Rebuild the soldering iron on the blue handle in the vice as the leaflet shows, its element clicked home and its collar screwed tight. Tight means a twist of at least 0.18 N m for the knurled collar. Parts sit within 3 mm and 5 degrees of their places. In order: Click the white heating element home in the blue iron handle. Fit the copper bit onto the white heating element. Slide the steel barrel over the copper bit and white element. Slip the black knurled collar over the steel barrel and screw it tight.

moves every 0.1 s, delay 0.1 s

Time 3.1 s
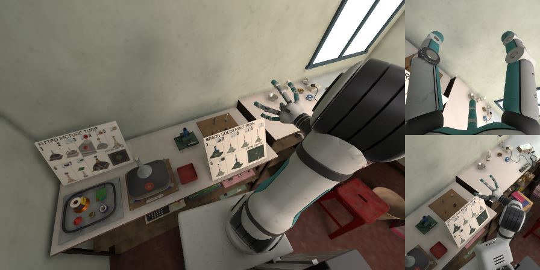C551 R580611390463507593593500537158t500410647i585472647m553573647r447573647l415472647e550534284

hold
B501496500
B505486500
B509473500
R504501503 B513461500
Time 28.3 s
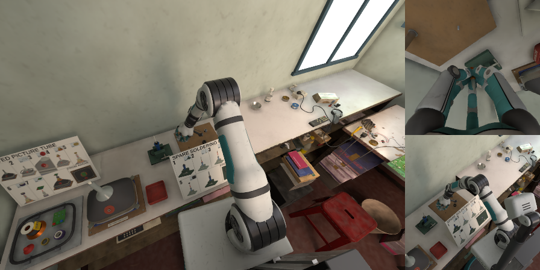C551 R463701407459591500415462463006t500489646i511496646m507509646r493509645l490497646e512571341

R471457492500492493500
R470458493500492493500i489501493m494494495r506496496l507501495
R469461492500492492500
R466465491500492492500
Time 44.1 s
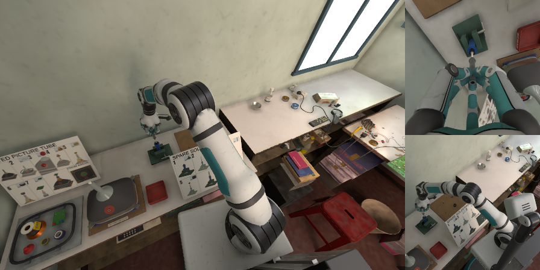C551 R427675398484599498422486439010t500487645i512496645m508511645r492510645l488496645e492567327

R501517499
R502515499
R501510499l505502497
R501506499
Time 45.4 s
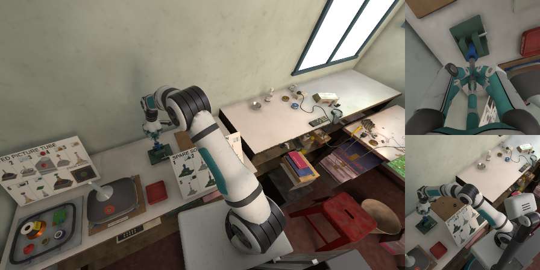C551 R427685398484599498424486437012t500486645i514496646m508511646r492511646l487496645e490571329

R501493499t500499500m501501500r499501500l499500500
R501483499t500495500i505498500m503504500r497504500l495498500
R502474499t500491501i509496501m506508501r494508500l491497501
R506469501t500487501i512495501m508510501r493511501l488496501
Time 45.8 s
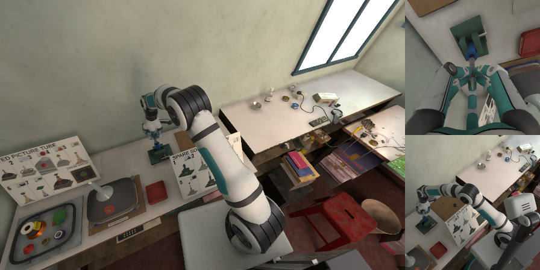C551 R427681398484599497425486436016t500484645i515496645m509513645r490513646l485496645e491570328

R512469503500499499500t500487501i512496501m508511501r492511501l487495501
R528478508i509497501
R543490513501499498500t500496501l494498501
R550499515501498497500
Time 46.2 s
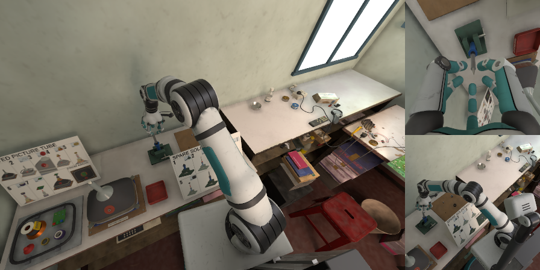C551 R433670400485599498425487435045t500469646i528491646m518525646r482524646l472491646e496564326

R550505514501498497500
R548513513500498498500
R544519513501498498500
R540525512501499497500
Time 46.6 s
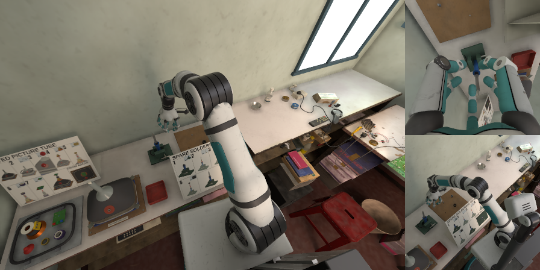C551 R454672406488599498427490433049t500468647i531490646m519526647r481526646l469490647e504561329

R537529510501499497500
R536531510501498497500
R536531510
R535531510501499498500
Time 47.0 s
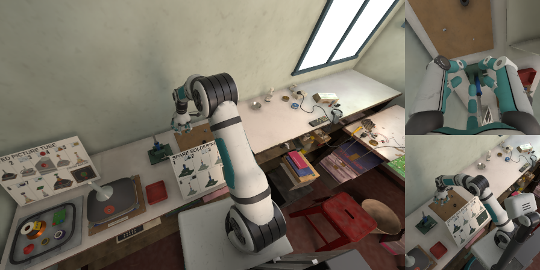C551 R470685411492600499428494431049t500468647i531490646m519526647r481526646l469490647e508565334

R535531510501498497500
R535531510
R535531510501499498500
R534531509501499497500
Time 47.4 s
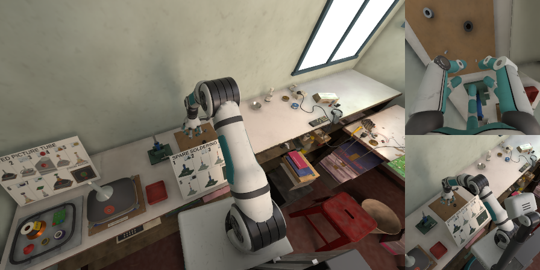C551 R486699415495600499429496429049t500468647i531490646m519526647r481526646l469490647e513571341

R533530509501498497500
R529526508
R524520506501499499500
R516512504
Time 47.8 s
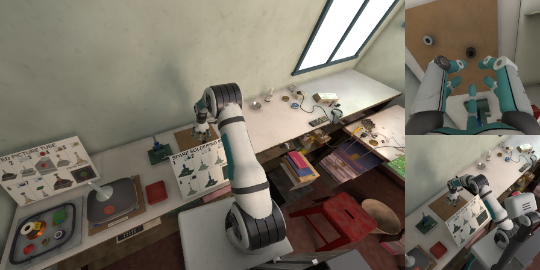C551 R499713419499600500431499428049t500468647i531490646m519526647r481526646l469490647e517580347

R508505502
R503501500500500499500
R501500499
hold
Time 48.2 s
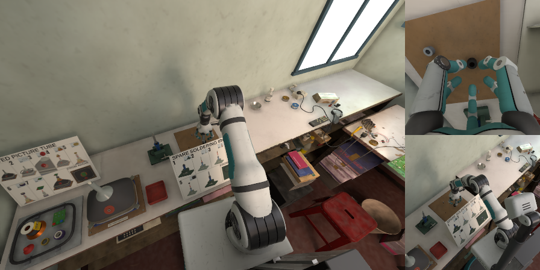C551 R504716421500600500431500427049t500468647i531490646m519526647r481526646l469490647e519582349

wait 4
R500499499
hold
hold
hold
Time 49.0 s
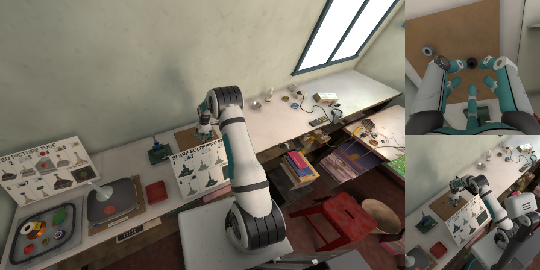C551 R504717421500600500431500427049t500468647i531490646m519526647r481526646l469490647e519583349

R501501500
R501504500
R501510499
R500515500
R500519500
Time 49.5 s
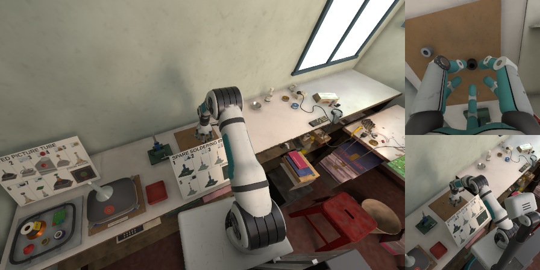C551 R504719421500600500431500427049t500468647i531490646m519526647r481526646l469490647e518584350

R500520500
R501518500
R501514500
R501509499
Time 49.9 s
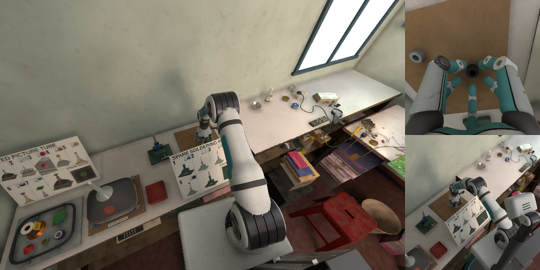C551 R503728421500600500431500427049t500468647i531490646m519526647r481526646l469490647e518591352

R500503499
R500501499
hold
hold
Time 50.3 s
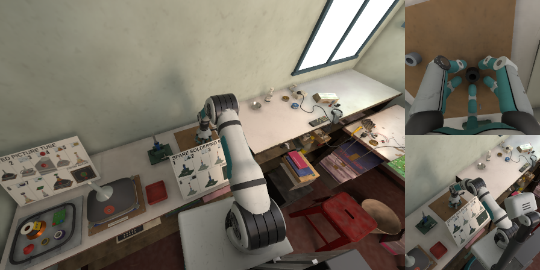C551 R503731421500600500431500427049t500468647i531490646m519526647r481526646l469490647e518593353

hold
Rt500504500i497501500m498497500r502498500l503501500
Rt500507500i494502500m496495500r504495500l507502500
Rt500510500i491503500m494492500r506492500l510503500
Rt500511500i489503500m494491500r507491500l511503500
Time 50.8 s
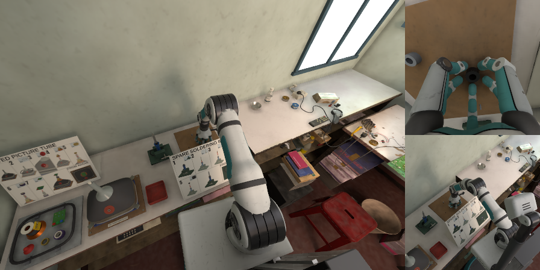C551 R503731421500600500431500427040t500473647i527491647m517523647r483523647l473491647e518593353

Rt500506500i490503500m494491500r506491500
Rt500506500i495502500m497495500r503496500l505502500
Rt500502499i498501499m499498499r501499499l502501499
Rt500507497i493503496m496494496r505494496l507503496
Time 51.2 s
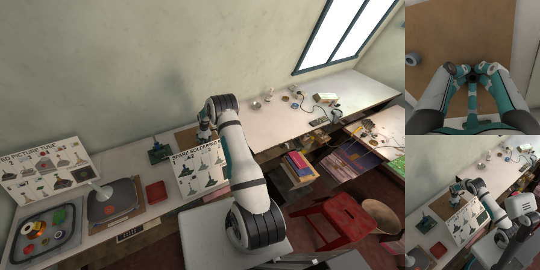C551 R503731421500600500431500427025t500480648i519493648m512517648r488516648l481493648e518593353

Rt500510494i487504492m492489492r508489492l513504492
Rt500512493i485505491m490486490r509487491l515505491
R501498499t500511494l514504492
R501496499
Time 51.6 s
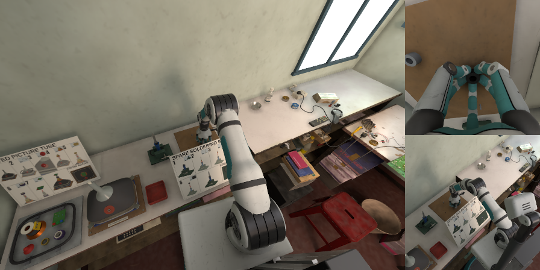C551 R503731421500600500431500427022t500482646i518493646m511516646r489516646l482494646e518593353

R501493500m491487492
R501490500
R501490499
R501493499
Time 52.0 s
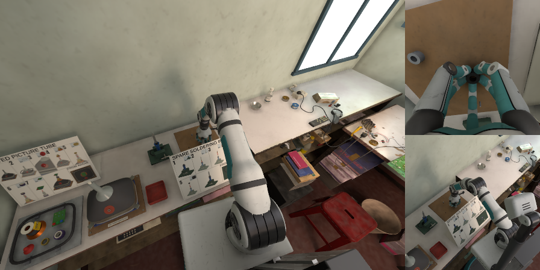C551 R503728421500600500431500427022t500482646i518493646m511516646r489516646l482494646e518591352

R501496499
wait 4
Ri487506493m492487492
hold
hold
R498496498
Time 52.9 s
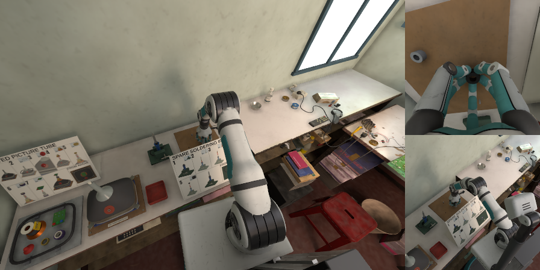C551 R503727421500600500431500427022t500482646i518494646m511516646r489516646l482494646e518590352

R494491497500499500500
R485480495500498500500
R475469492500497500500
R469462489500496500500
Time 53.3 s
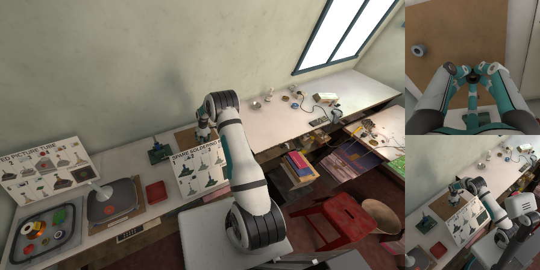C551 R500722420500600500432500426022t500482646i518494646m512516646r489516646l482494646e516587350

R467458488500496500500
R467457488500496500500
R467458489500495500500i486507492m492486492l513504493
R467458489499495500500
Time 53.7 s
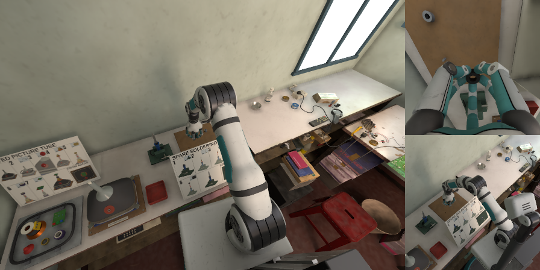C551 R485705416501600501437501422022t500482646i518494646m512516646r489516646l482494646e510575342

R466457489499496500500
R466457488500496500500
R467458488500495500500
R467458488499495500500
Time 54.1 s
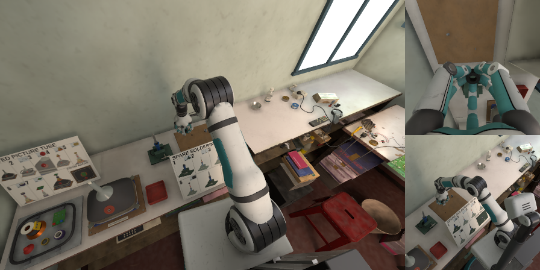C551 R470687411501600501442501418022t500482646i518494646m512516646r489516646l482494646e505566334

R466459489499496500500
R464463488499496500500
R461470487500496501500
R459484486500496501500
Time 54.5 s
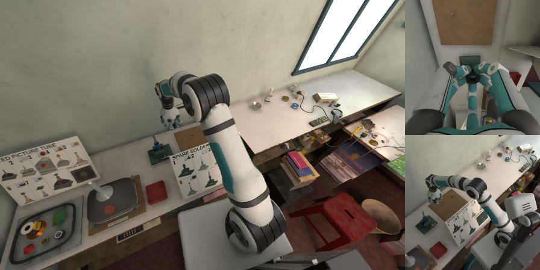C551 R454669407501600500448501415022t500482646i518494646m512516646r489516646l482494646e501562328

R458496485499495500500
R458505485499496500500
R461510487500497500500
R473516490500497500500
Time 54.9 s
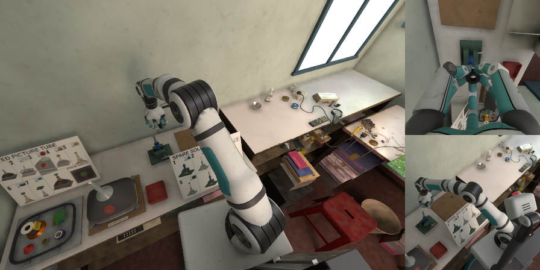C551 R435666401501600499454500411022t500482646i518494646m512516646r489516646l482494646e493566326

R485519494
R495517497
R500514499
R501508499
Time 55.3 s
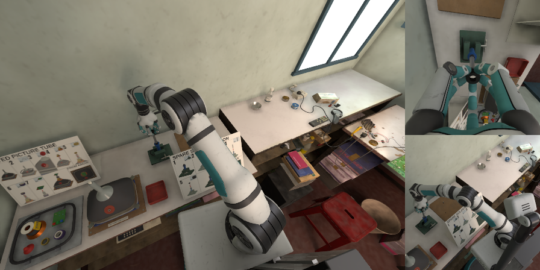C551 R427674398502600499456500410022t500482646i518494646m512516646r489516646l482494646e487572327

R501504499
R501501500501500501500
hold
R502498499
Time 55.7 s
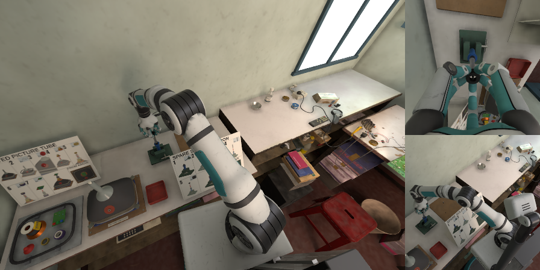C551 R426677398501600500456500410022t500482646i518494646m512516646r489516646l482494646e487573327

hold
hold
hold
R501500499499500500500
R501502499
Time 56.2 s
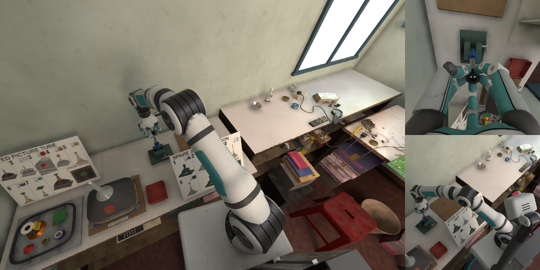C551 R427677398501600500456500410022t500482646i518494646m512516646r489516646l482494646e487572327

R501505499m492486491r507487492
R501506499500499500500
R501506499500492500500
R501505500500483500500
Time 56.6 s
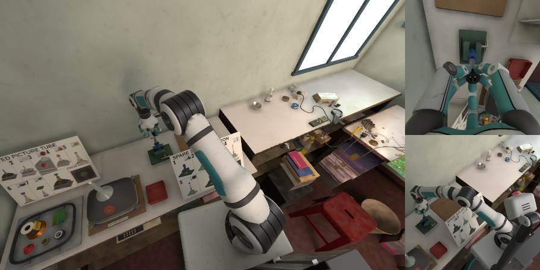C551 R426680398501600499457500410022t500482646i518494646m512516646r489515646l482494646e486574328

R501504500500473500500
R501503499500465500500
R501502499500461500500
R501501499500461500500r508488493
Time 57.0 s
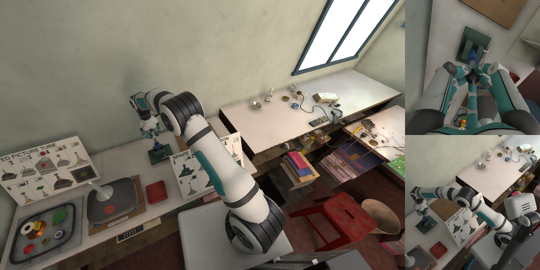C551 R426682398502600499494499400022t500482646i518494646m512516646r488515646l482494646e486575328

R501500499501468500500
R501499499501476500500
R501498499500487500500
hold
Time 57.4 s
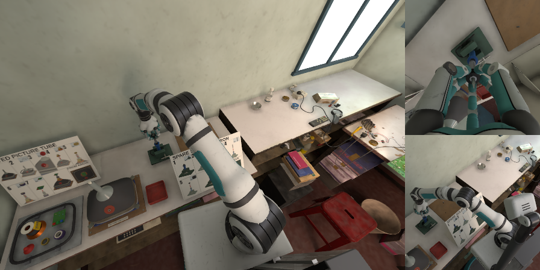C551 R426682398502600501541500409022t500482646i518494646m512516646r489516646l482494646e485575328

hold
R502502499
R502506499
R502511499
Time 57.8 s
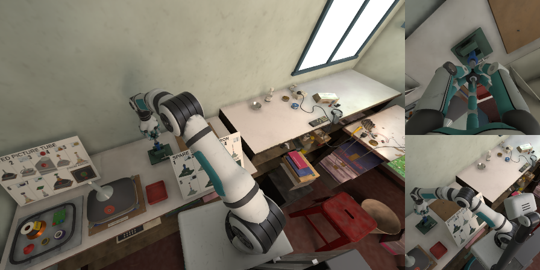C551 R426683398502600501544500410022t500482646i518494646m512516646r489516646l482494646e485575328

R501515500
R501516500
R502515499
R502512499
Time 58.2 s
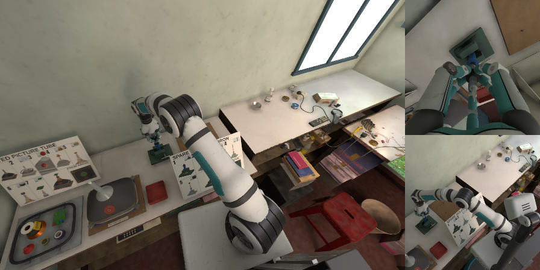C551 R426689398502600501544499410022t500482646i518494646m512516646r489516646l482494646e484578330

R501509499
R501507499500502501500
R501505499500506500500
R502504500500515500500
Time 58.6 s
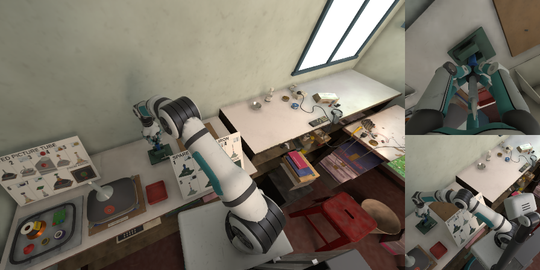C551 R426694398502600500543500410022t500482646i518494646m512516646r489516646l482494646e483581331

R502504500500524500500
R502504499500534500500
R502503499500542500500
R502501499500548500500
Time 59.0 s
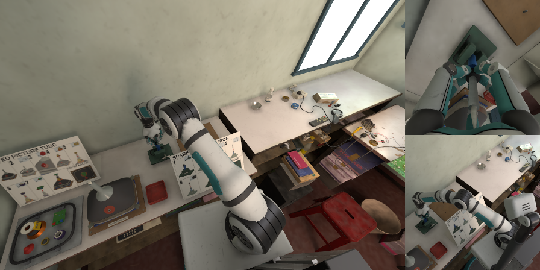C551 R427697398502600500509499400022t500482646i518494646m512516646r489516646l482494646e483583331

R502500499500552500500
R502500499500554500500
R502500498500554500500i485506491r509488492l512504494
R502500498500553500500
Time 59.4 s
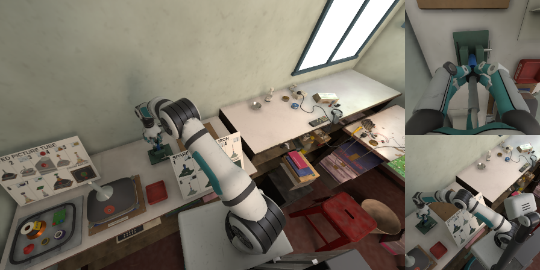C551 R427697398501600498437500422022t500482646i518494646m512516646r489516646l482494646e483583332

R501500498500552500500
R501500498500552500500
R501500498500552500500
R501500498500551500500
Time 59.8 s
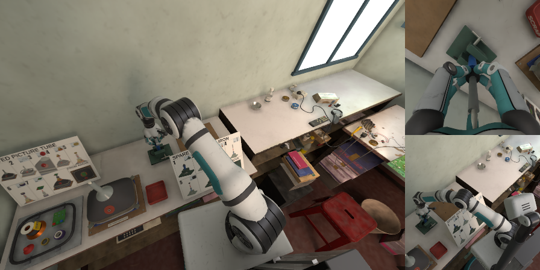C551 R427697398500600498400500491022t500482646i518493646m512516646r489516646l482494646e484582332

R501500498500551501500i486507492m492486492r508487493l513503494
R501500498500552501500
R500500498499552500500
R500500498499551500500
